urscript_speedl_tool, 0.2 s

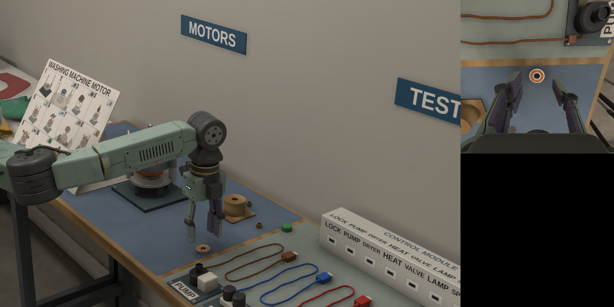R -35 736 1305, -1 100 0, -79 0 -62, 53. Base. Camera 791, 1 38 92, 100 -4 0

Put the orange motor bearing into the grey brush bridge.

speedl(in_tool([0.013, 0.001, 0.017, 0.01, 0.01, -0.03]), a=5)
rq_move(143)
set_base([0.000, 0.000, 0.00])
